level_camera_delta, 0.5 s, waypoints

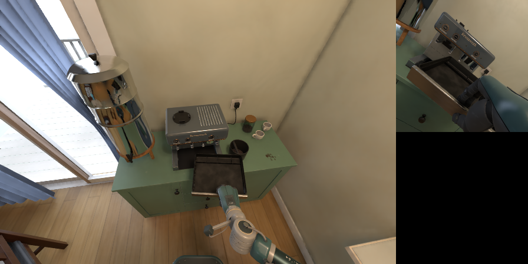R 101 681 247, -4 91 42, -12 -42 90, 6, tips 16 30 124, 22 53 126, 6 50 125, -12 47 122, -27 49 109. Base. Head 0 47. Camera 1606, 0 73 68, 100 0 0

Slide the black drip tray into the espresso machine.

R500499500501500500494t494540481i497484492m499488492r501493497l500498499 B478516586
